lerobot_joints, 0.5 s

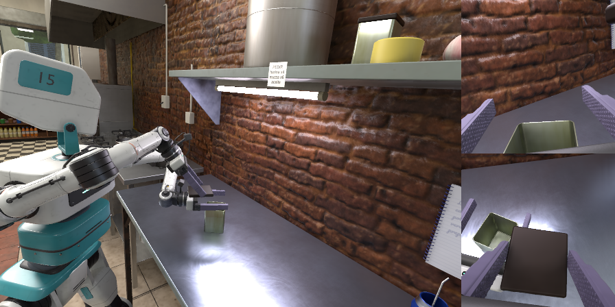R joints 117 -3 -88 84 -98 79 -110, 494 154 1133, 57 22 -79, 37 -93 1, 87. L joints 89 54 -121 127 -19 -92 -66, 570 290 1029, 97 26 0, 26 -97 0, 128. Torso joints 348. Camera 714 -694 1522, -13 96 -26, 99 15 7
{"right_j1.pos": 117.1, "right_j2.pos": -3.4, "right_j3.pos": -87.8, "right_j4.pos": 84.5, "right_j5.pos": -98.4, "right_j6.pos": 78.9, "right_j7.pos": -110.4, "right_grip.pos": 68, "left_j1.pos": 89.3, "left_j2.pos": 54.4, "left_j3.pos": -120.8, "left_j4.pos": 127.4, "left_j5.pos": -19.3, "left_j6.pos": -92.3, "left_j7.pos": -65.7, "left_grip.pos": 100, "t1.pos": 348.4}

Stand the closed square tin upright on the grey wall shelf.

{"right_j1.pos": 117.1, "right_j2.pos": -3.4, "right_j3.pos": -87.8, "right_j4.pos": 84.4, "right_j5.pos": -98.3, "right_j6.pos": 78.9, "right_j7.pos": -110.4, "right_grip.pos": 60, "left_j1.pos": 78.9, "left_j2.pos": 56.4, "left_j3.pos": -124.0, "left_j4.pos": 122.0, "left_j5.pos": -34.7, "left_j6.pos": -85.3, "left_j7.pos": -58.4, "left_grip.pos": 100, "t1.pos": 347.8}
